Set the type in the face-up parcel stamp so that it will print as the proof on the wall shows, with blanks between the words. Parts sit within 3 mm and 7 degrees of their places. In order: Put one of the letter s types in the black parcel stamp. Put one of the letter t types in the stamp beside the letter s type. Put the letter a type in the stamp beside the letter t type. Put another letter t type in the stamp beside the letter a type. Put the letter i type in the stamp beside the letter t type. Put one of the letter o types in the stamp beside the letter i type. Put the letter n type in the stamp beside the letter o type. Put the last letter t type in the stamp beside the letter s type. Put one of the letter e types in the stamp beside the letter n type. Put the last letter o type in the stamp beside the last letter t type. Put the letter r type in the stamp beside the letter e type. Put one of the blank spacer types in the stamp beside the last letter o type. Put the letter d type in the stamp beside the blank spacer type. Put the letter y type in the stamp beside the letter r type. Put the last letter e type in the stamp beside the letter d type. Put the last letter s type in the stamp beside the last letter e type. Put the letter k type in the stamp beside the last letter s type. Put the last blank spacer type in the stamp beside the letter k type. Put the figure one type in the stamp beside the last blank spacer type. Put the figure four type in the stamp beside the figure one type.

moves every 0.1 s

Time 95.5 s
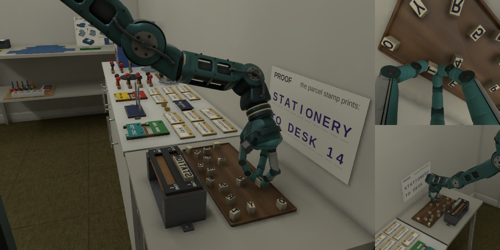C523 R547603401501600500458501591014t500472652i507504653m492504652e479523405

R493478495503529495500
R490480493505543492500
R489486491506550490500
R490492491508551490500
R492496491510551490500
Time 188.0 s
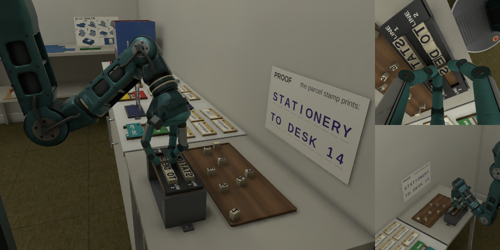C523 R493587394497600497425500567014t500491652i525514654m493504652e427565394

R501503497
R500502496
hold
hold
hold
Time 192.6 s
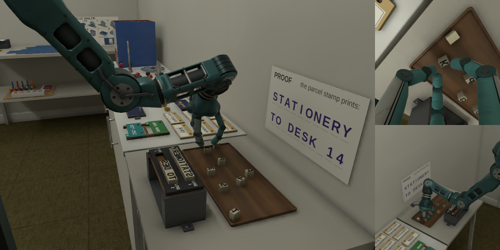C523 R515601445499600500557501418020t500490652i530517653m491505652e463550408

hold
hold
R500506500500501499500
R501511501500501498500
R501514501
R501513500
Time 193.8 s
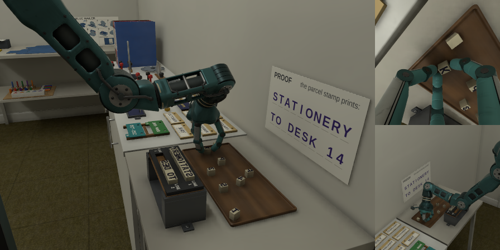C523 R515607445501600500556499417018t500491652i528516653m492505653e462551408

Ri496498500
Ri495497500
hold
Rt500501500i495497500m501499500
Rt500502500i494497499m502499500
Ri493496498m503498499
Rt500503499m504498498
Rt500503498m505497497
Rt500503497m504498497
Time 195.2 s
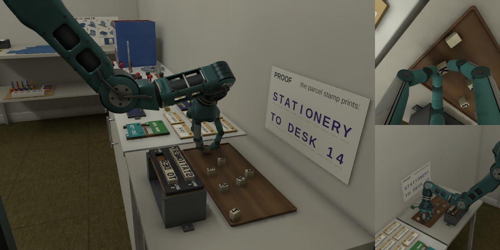C523 R515605445502600500557499417014t500492652i525514654m493504652e462551408

R505481497504487484500
R508484494504477476500
R511489492503468469500
R511493490498463467500
R511496489493462467500
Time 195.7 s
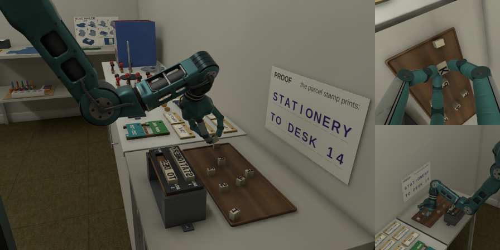C523 R521598443541590515581472448014t500492652i525514654m493504652e451558404

R510495488488461469500
R508494485483461471500
R505490483478461474500
R502487480475461477500
R497483477472461481500
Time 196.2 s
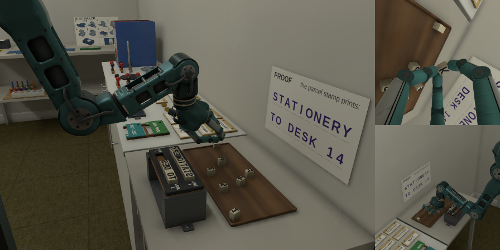C523 R525594436565571529570430513014t500492652i525514654m493504652e440562400

R492480474470462483500
R486477472468462486500
R480476469467462490500
R474476467466462494500
R469478466466461497500
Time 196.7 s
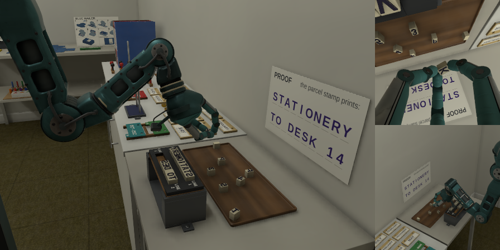C523 R517581419558574534512451586014t500492652i525514654m493504652e432564397

R465483467466461501500
R462489468466461504500
R462496470468461507500
R465502473470462509500
R471510478475466510500
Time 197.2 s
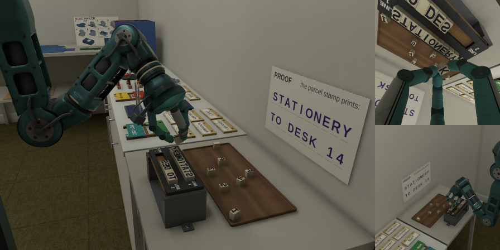C523 R497577403532593517449501586014t500492652i525514654m493504652e421565393

R478515483481472510500
R487516490489483507500
R494514496495492503500
R498508500
hold
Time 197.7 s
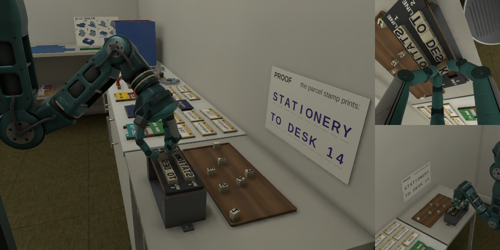C523 R491584397519598506426510567014t500492652i525514654m493504652e413565391

R500500500
hold
R500501500
R500503500501501502500
R500506500501502504500
R500505500
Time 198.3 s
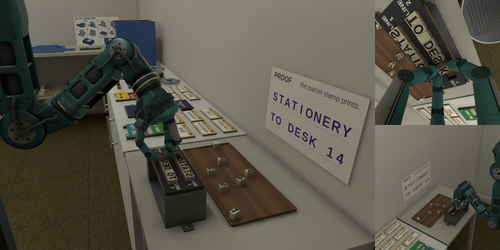C523 R490585397516598507427507568014t500492652i525514654m493504652e414565391

R500503500500500502500
R499502500500500502500
R499501499499500505500
R502503500496500512500
R506504500494500518500
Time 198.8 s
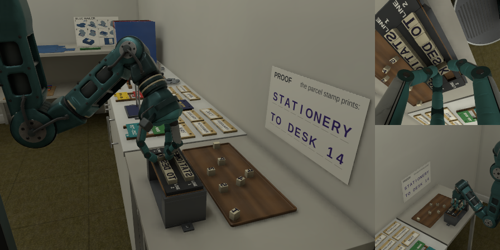C523 R490587397504600504427500568014t500492652i525514654m493504652e419565393

R507504500495500514500
R504503498
R501502497
R500501496
hold
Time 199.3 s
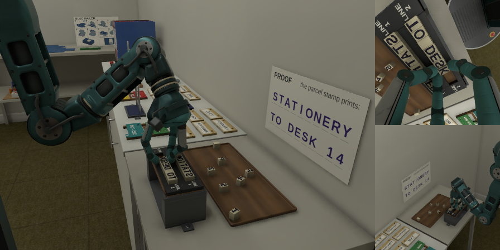C523 R492588396495600501427496568014t500492651i525514654m493504652e427565395

R501501499
hold
hold
Rt500497501i504502500m498501500
Rt500495502m497502500
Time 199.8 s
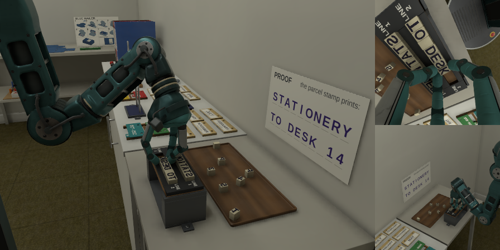C523 R492588396495600500427496568017t500490652i527515654m492505652e427565395

Rt500494503i504502500m497502500
Rm498501500
Rt500497502i501500500m501500500
Ri499500500
Rt500499501
Rt500501500
Rt500501499
hold
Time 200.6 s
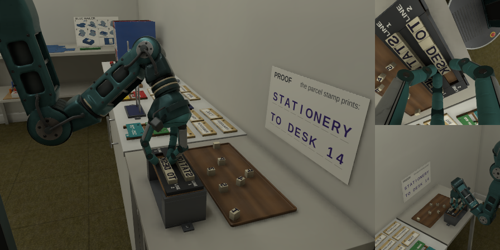C523 R492588396495600500427496568019t500490653i528516654m491505652e427565395

Rt500501498
hold
hold
Rt500499501
R500499500
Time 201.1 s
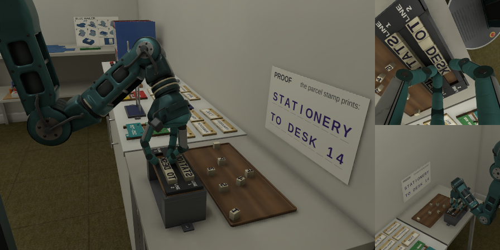C523 R492588396495600500427496568019t500490652i528516654m491505652e427565395

R501490501
R503480503
R513476512i501501499
R523478523499501499500
R533487537i502501499
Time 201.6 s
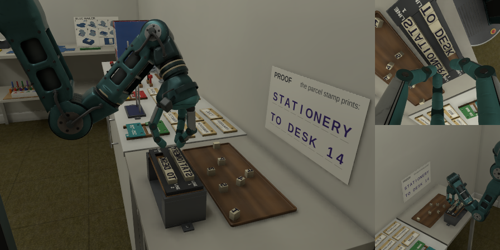C523 R498579402496600500428498569020t500490652i529517653m491505652e437563398

R539498548499501500500
R540511554500501501500
R537521555500502501500
R534526555500502501500
R532528556500502499500
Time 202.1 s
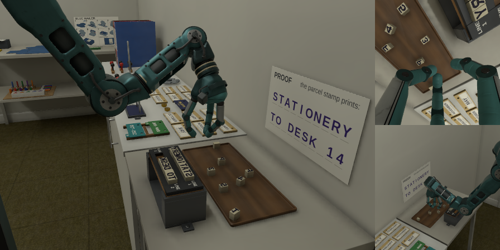C523 R516585427494600498429497571021t500490652i530517653m491505652e454555412

R530527556501502497500
R527526556501501496500
R522523548502501496500
R517521538502501496500
R510518522
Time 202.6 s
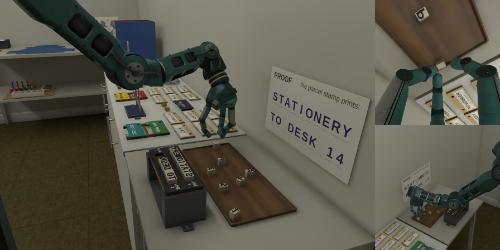C523 R529599454499600499431500572021t500490652i530517653m491505652e464543427

R505514511
R502508503
hold
hold
hold
R501506499
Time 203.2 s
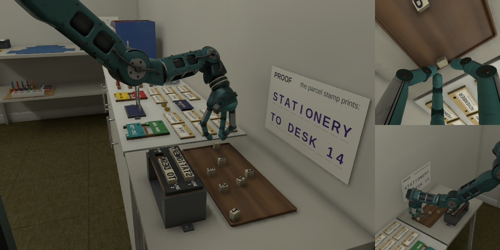C523 R530602456500600500431500572021t500490652i530517653m491505652e465541429

R501512499500499499500
R501514499
R500512500
R501507500
R500503500
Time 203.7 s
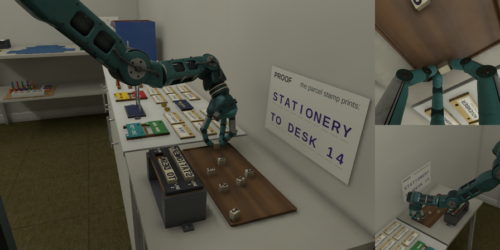C523 R530607456500600500430500572021t500490652i530517653m491505652e466540429

hold
hold
Rt500502500i496498500m502499500
hold
Ri496498500
Ri496498500
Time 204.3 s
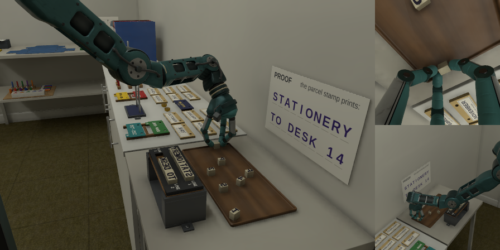C523 R530607456500600500430500572016t500491652i527515653m492505652e466540429

Ri496498500
Ri496498500
Rt500502500i496498500m502499500
Ri495497500m503498500
Rt500503500i494497499
Rt500503499i493496498
Rt500503498m503498498
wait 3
R500495500
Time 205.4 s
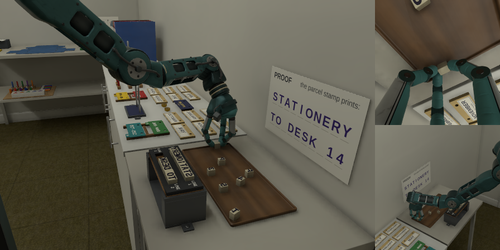C523 R530607456500600500430500572014t500492653i525514654m493504653e466540429

R500489499
R497482494
R493478487
R486476477500500499500
R481476468500499499500
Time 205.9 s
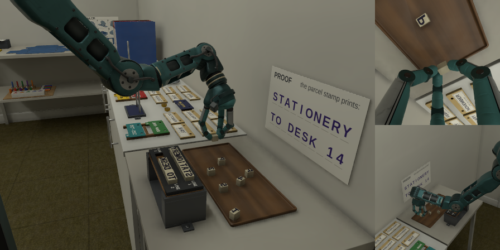C523 R526597449502600500430501572014t500492653i525514654m493504653e461546424

R475476460500499498500
R473475456501499497500
R470473455501499495500
R469471455502499494500
R466472455502498493500
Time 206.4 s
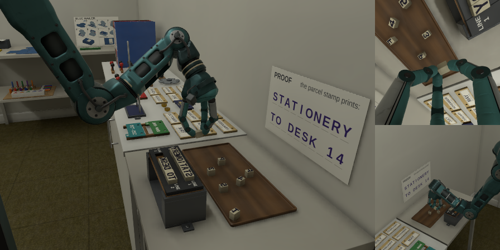C523 R512583427510599503429505570014t500492653i525514654m493504653e446559410

R464476453502498492500
R460486452501499493500
R459496453500500495500
R463506460500500496500
R470513470
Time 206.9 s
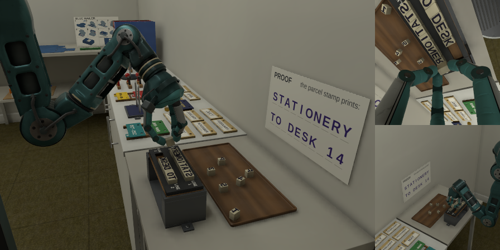C523 R493579404521598506429511569014t500492653i525514654m493504653e423565394

R481515483500500499500
R491514493
R498508498
R500503500500500500500
hold
hold
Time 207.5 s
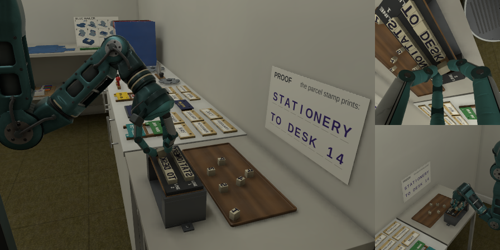C523 R489584401522597506429511569014t500492653i525514654m493504653e412565390

R501503500501499502500
R501505500502498503500
R501505500502499503500
R499504499
R499502499499500502500
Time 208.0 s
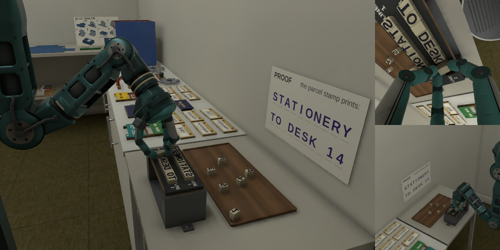C523 R489586401518598509427507568014t500492653i525514654m493504653e413565391

R499501499498500504500
R503502500496500512500
R506504501495500518500
R507504500496500514500
R504503498
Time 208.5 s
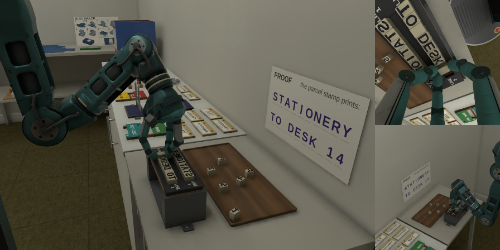C523 R490587401499600502427498568014t500492653i525514654m493504653e425565395

R501502496
R500502496
hold
hold
Rt500499500i494497498m500500499
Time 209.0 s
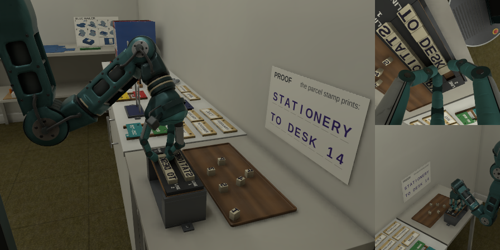C523 R491588400498600502427497568014t500492652i525514654m493504653e425565394

hold
Rt500497500i504502500m497502500
Rt500497500m497502500
Rt500497500i505503500
Rt500499500i506503501m499500500
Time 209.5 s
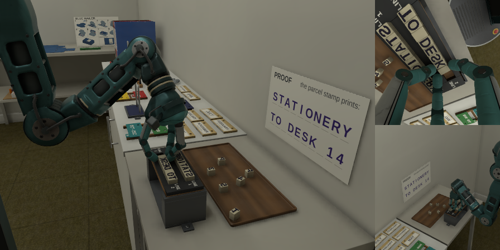C523 R491588399498600502427497568020t500488653i527516653m489506653e425565394

Rt500501500i506504501m501499500
Rt500502500
Ri502501501
Ri498499500
Rt500502500i497498499
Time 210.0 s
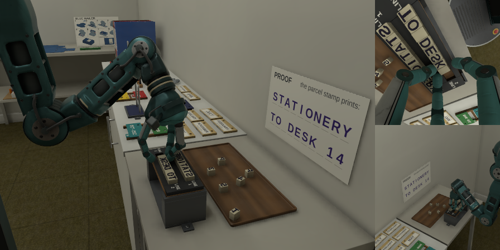C523 R491588399498600502427497568022t500489653i532518654m490506653e425565394

hold
Rt500502499
hold
Rt500500499
Rt500498500m501500500
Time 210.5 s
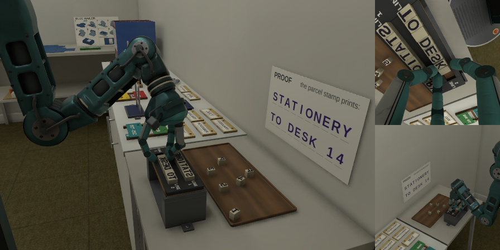C523 R491588399499600502427497568019t500491652i530517653m491505652e425565394

R500498500t500497501
R500492500e500492500
R501484500t500500501e500483500
R500479500t500501500e500477500
R500479500i500500499e499478500
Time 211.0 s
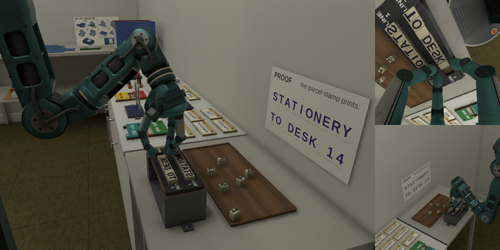C523 R491582399499600502427497568020t500489653i530517653m491505652e425560395

R500484500e499482500
R500492500
hold
Ri501500500
hold
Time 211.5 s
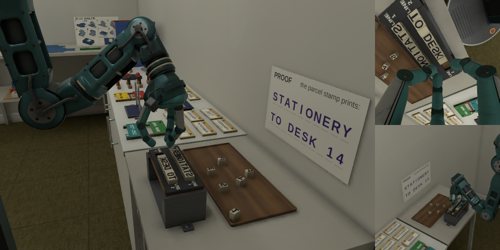C523 R491578399498600502427497568020t500489653i530517652m491505652e425555394

hold
R503499499501504499500
R508498498502509497500
R516498495504518495500
R524500493507527492500
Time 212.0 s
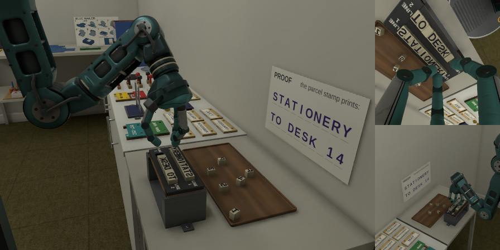C523 R494578399503600505436498577020t500489653i530517652m491505652e427555395

R534502491511537490500
R541504489514543488500
R546506487516546488500
R547508486517547488500
R546510486518547489500
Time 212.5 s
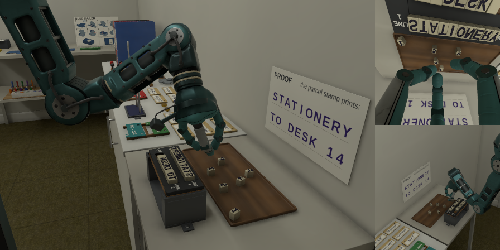C523 R516580393531593517504480598020t500489653i530517652m491505652e440552395

R544513486519548490500
R540515485520548491500
R535516485520548493500
R528517486520548495500
R521517486521548497500
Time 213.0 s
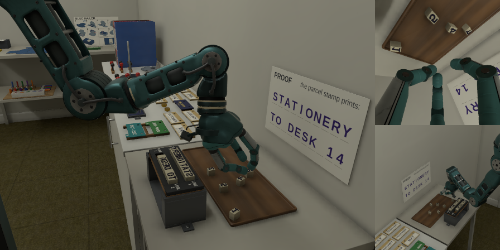C523 R537589385557581508572445544020t500489653i530517652m491505652e452548391

R513517486522548500500
R507515486523547503500
R501514486523546506500
R496512486522546509500
R491510486521546512500
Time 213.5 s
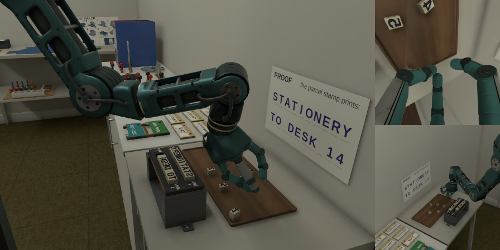C523 R539596378552585495579450463020t500489653i530517652m491505652e458545386

R489507486520545515500
R485506486519544519500
R484503487516542521500
R484501488512536521500
R485500491509529519500
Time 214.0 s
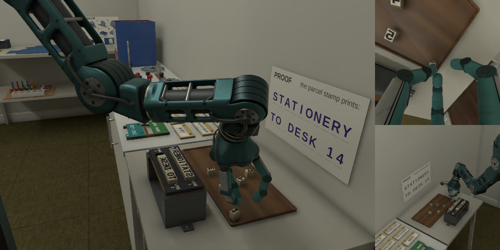C523 R530599371513599496532492405020t500489653i530517652m491505652e465540378

R489500494506519515500
R493500496503511510500
R497499498501505505500
hold
R500500500
hold
Ri491495500m493504500
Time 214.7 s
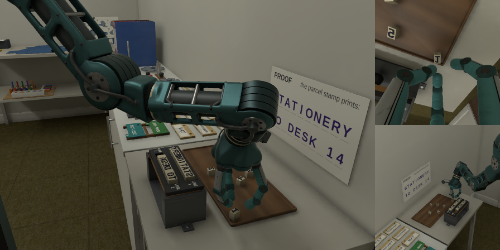C523 R527599370500600500518500402020t500489653i530517652m491505652e468537374

Ri493496502
Ri493496502m493504499
Ri493496501m493504499
Ri492495500m492505500
Ri491495499m490506501
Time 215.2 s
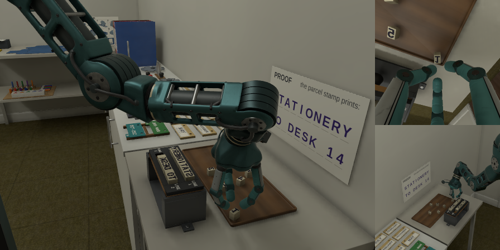C523 R527599370500600500518500402020t500489653i520512654m482510651e468537375

Ri490494498m489506501
hold
hold
hold
R508504507
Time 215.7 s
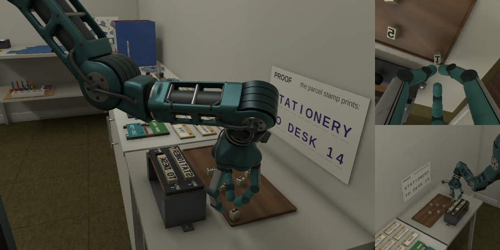C523 R527599370500600500518500402020t500489653i509505653m470517653e468537374

R515508513
R513512512501499499500
R507515507
R503516503
R501513500
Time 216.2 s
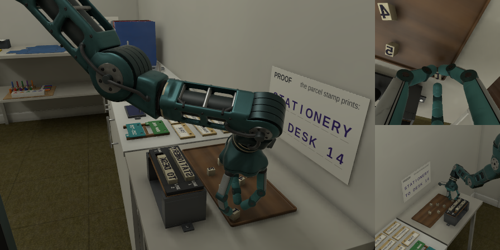C523 R532605374500600500519500402020t500489653i509505652m470517653e473533375

R500508499
hold
hold
hold
Rt500502500i498499500m504498501
hold
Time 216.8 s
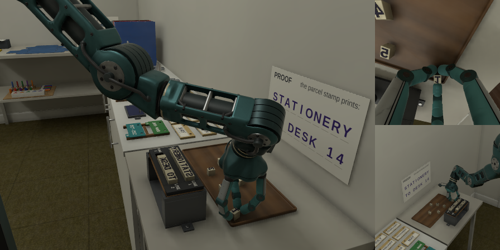C523 R532607374501600500519500402018t500490653i508505653m472516653e474532375

Rm504498500
Rm505497499
Rm506497499
Rm506497499
Rt500502499i498499499m506496498
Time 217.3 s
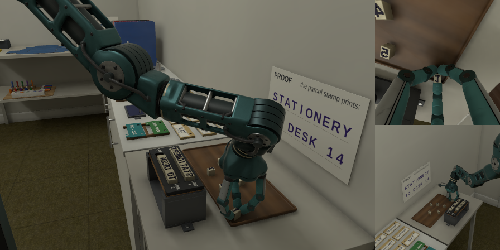C523 R532607374501600500519500402015t500491653i508505653m475515653e474532375

Rt500503499m507496498
Rt500503498i497498498
Rt500504498
Ri496498498
hold
R500499501
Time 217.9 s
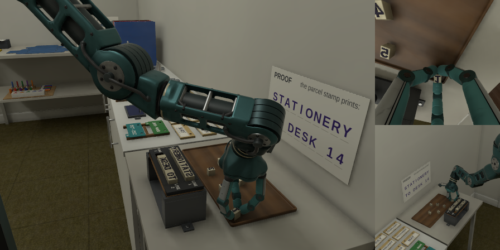C523 R532607374501600500519500402014t500492652i508504652m475514653e474532375

R500496501e500496501
R500490500e500490500
R500483500e501482500
R500477500e500479500
R500472500e499479501
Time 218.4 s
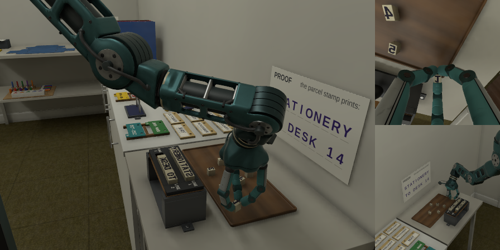C523 R532601374501600500519500402014t500492652i507504652m475514653e474526375

R500473500e499480501
R499477500e499479500
R500479500e500478500
R500479500e501478500
R500479500e501478500
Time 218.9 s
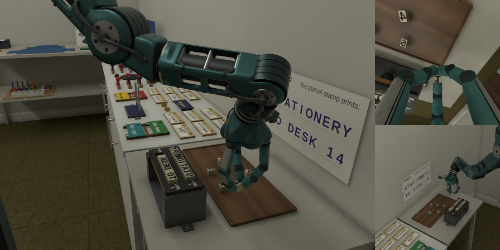C523 R532588374501600500519500402014t500492652i507504652m475514653e473515375

R500478500e500478500
R500479500e501478500
R500478500e500478500
R500478500e500478500
R500479500e500478500
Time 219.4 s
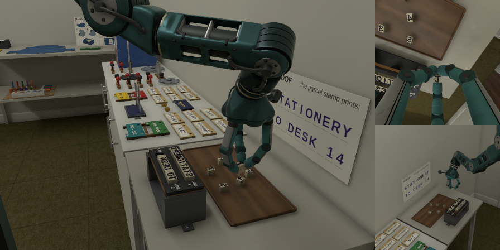C523 R532577374501600500519500402014t500492652i507504652m475514653e473504375

R500484500e502477500
R500490500e502482500
hold
hold
hold
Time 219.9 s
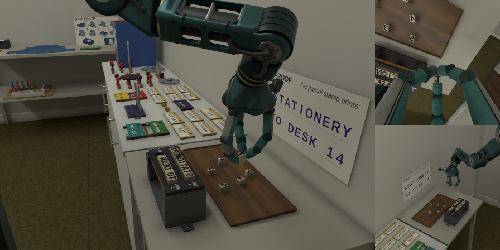C523 R532572374501600500519500402014t500492652i507504652m475514653e474497375

hold
hold
R498499501499497499500
R496500503497492498500
R492504508495482495500
